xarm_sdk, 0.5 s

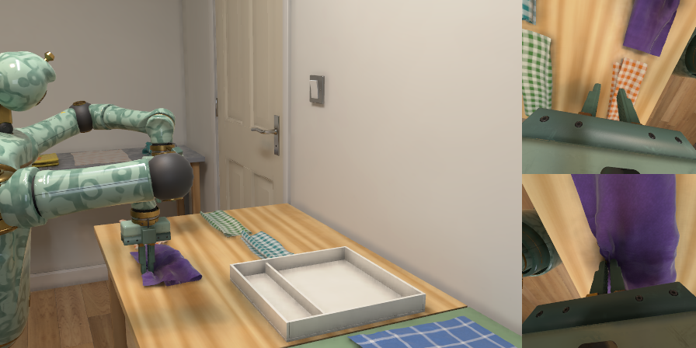R 432 -35 13, -2 0 -100, 100 0 -2, 7. L 540 204 123, -1 -10 -99, -100 -1 1, 30. Base. Camera 189 -1307 521, 39 90 -21, 92 -40 -1
right.set_servo_cartesian([431.6, -34.8, 13.2, -179.1, 0.0, 89.9])
right.set_gripper_position(51)
left.set_servo_cartesian([540.5, 204.3, 123.0, 179.5, -5.8, -89.6])
left.set_gripper_position(233)
base.move(0.0, 0.0, 0.0)

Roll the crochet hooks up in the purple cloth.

right.set_servo_cartesian([431.3, -35.3, 10.6, -178.8, -0.4, 89.9])
right.set_gripper_position(28)
left.set_servo_cartesian([540.7, 204.2, 122.9, 179.5, -5.8, -89.6])
